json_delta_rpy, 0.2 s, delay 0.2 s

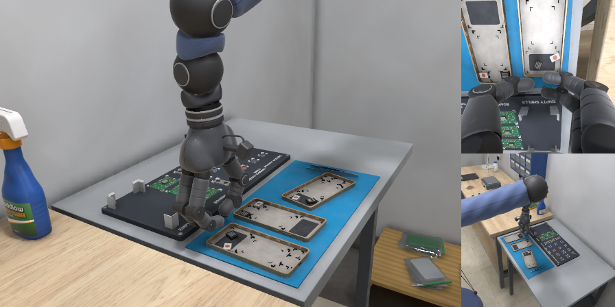R 701 64 33, -5 -5 -100, -5 100 -5, 12, tips 0 -18 159, 15 17 160, -15 16 160. Base. Camera 231 508 407, 65 -67 -36, -73 -69 -4

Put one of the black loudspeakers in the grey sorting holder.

{"arm": {"position": {"x": -4.3, "y": -0.1, "z": -1.7}}}
